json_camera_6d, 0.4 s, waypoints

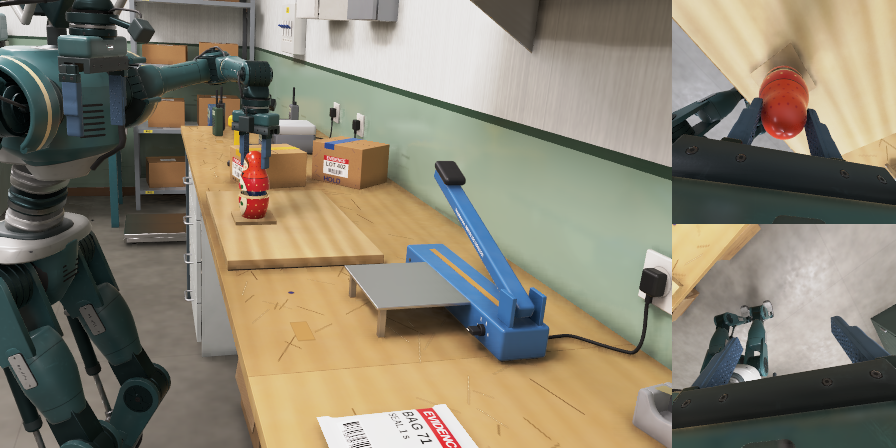R -347 -148 965, -5 96 28, -17 27 -95, 110. L -197 -150 1609, -5 96 28, 84 19 -50, 52. Base. Camera 1373, 5 -96 -28
{"right": {"position": [-0.347, -0.148, 0.965], "rotation": [0.984, 0.099, -0.149, -0.171, 0.272, -0.947], "gripper": 0.110}, "left": {"position": [-0.197, -0.150, 1.609], "rotation": [0.537, -0.209, 0.817, 0.842, 0.193, -0.504], "gripper": 0.052}, "base": [0.000, 0.000, 0.000]}

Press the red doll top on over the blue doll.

{"right": {"position": [-0.347, -0.148, 0.965], "rotation": [0.984, 0.099, -0.149, -0.171, 0.272, -0.947], "gripper": 0.110}, "left": {"position": [-0.198, -0.134, 1.614], "rotation": [0.545, -0.207, 0.812, 0.837, 0.193, -0.513], "gripper": 0.040}, "base": [0.000, -0.001, 0.000]}
